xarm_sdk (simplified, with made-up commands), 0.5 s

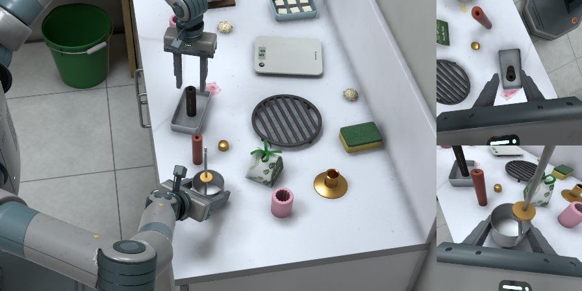R 599 -86 25, 53 63 -58, 77 -64 0, 79. L 587 192 127, -2 -5 -100, -94 35 0, 53. Camera 438 -1201 1495, 10 65 -76, 99 -15 1
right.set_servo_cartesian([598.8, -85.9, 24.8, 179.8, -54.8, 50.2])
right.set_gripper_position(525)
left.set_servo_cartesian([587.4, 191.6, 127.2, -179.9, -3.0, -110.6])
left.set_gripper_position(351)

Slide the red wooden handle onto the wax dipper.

right.set_servo_cartesian([599.0, -86.1, 24.8, 179.9, -54.9, 50.2])
right.set_gripper_position(460)
left.set_servo_cartesian([591.4, 79.0, 171.2, -180.1, -16.8, -108.0])
